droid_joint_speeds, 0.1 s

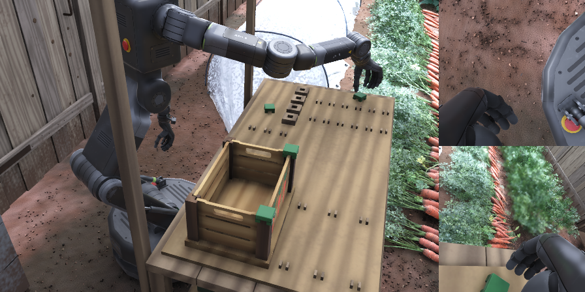R joints 66 56 -56 48 79 -54 -12, 597 -555 927, 0 0 -100, 100 -3 0, 44, tips 15 17 124, 21 76 126, 4 77 125, -12 77 121, -28 78 109. L joints 23 20 -98 35 65 -25 30, 171 250 411, -65 5 -76, -76 8 65, 42, tips 15 -18 125, 21 -75 125, 4 -75 125, -12 -76 122, -27 -78 109. Torso joints 324. Base. Camera -741 -1327 1672, 52 63 -57, 77 -64 -1

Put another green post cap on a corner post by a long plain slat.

[-0.12, -0.09, 0.04, -0.16, 0.05, 0.14, -0.13, 0.58, 0.000, 0.029, -0.005, 0.000, -0.024, -0.005, 0.000, -0.010, 0.000, 0.000, -0.017, 0.000, -0.001, -0.018, 0.001, 0.00, 0.00, 0.00, 0.00, 0.00, 0.00, 0.01, 0.57, 0.000, 0.000, 0.000, 0.000, 0.000, 0.000, 0.000, 0.000, 0.000, 0.000, 0.000, 0.000, 0.000, 0.000, 0.000, 0.000, 0.000, 0.000, 0.00]
